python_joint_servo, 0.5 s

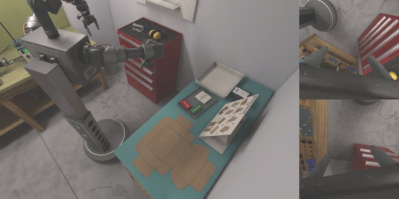R joints 75 47 -98 90 -71 -10 132, 507 -372 128, 0 0 -100, 0 100 0, 110. L joints 118 27 -111 100 -66 26 75, 542 161 411, 0 -21 -98, 100 0 0, 110. Torso joints 901. Base. Camera -490 -845 1098, 56 26 -79, 39 -92 -3
right.servo_j([1.316, 0.823, -1.707, 1.575, -1.246, -0.173, 2.307])
right.gripper.move(0.110)
left.servo_j([2.053, 0.478, -1.942, 1.739, -1.144, 0.457, 1.312])
left.gripper.move(0.110)
torso.move(0.901)
base.move(0.000, 0.000, 0.000)

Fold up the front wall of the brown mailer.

right.servo_j([1.315, 0.821, -1.707, 1.570, -1.245, -0.172, 2.303])
left.servo_j([2.051, 0.476, -1.943, 1.734, -1.143, 0.457, 1.309])
base.move(0.007, 0.000, -0.046)
